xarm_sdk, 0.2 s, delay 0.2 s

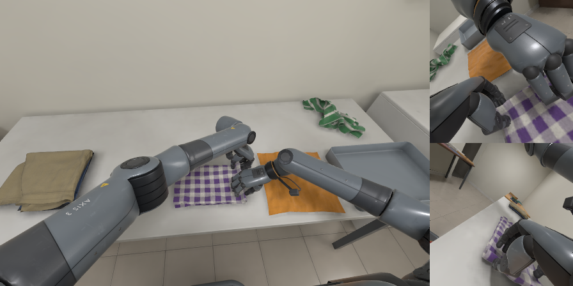R 440 -152 833, 2 26 -97, 3 97 26, 23, tips 17 27 124, 25 66 125, 6 66 125, -14 66 121. L 557 -159 832, 1 27 -96, 3 96 27, 23, tips 17 -27 124, 25 -66 125, 6 -66 125, -14 -66 121. Base. Head -7 49. Camera 128 -10 1488, 66 -8 -75, -12 -99 0
right.set_servo_cartesian([439.8, -151.7, 832.7, 165.0, 0.6, 178.0])
right.set_gripper_position(199)
right.move_thumb(16.6, 27.2, 123.8)
right.move_index(25.3, 66.3, 124.9)
right.move_middle(5.6, 66.1, 124.7)
right.move_ring(-14.3, 66.3, 120.9)
left.set_servo_cartesian([557.2, -158.8, 832.5, 164.5, 0.0, 178.2])
left.set_gripper_position(201)
left.move_thumb(17.0, -27.2, 123.5)
left.move_index(25.3, -66.5, 124.8)
left.move_middle(5.6, -66.3, 124.5)
left.move_ring(-14.3, -66.4, 120.7)
base.move(0.0, 0.0, 0.0)
head.move(-6.8, 48.7)

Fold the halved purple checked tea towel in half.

right.set_servo_cartesian([440.4, -156.8, 834.0, 165.1, 0.6, 178.0])
right.set_gripper_position(304)
right.move_thumb(16.5, 21.4, 123.9)
right.move_index(25.9, 72.2, 124.9)
right.move_middle(5.6, 72.5, 124.7)
right.move_ring(-14.5, 72.8, 120.9)
left.set_servo_cartesian([557.4, -164.0, 833.9, 164.5, 0.1, 178.3])
left.set_gripper_position(308)
left.move_thumb(17.0, -21.8, 123.5)
left.move_index(25.4, -71.9, 124.8)
left.move_middle(5.6, -72.7, 124.7)
left.move_ring(-14.4, -72.7, 120.7)
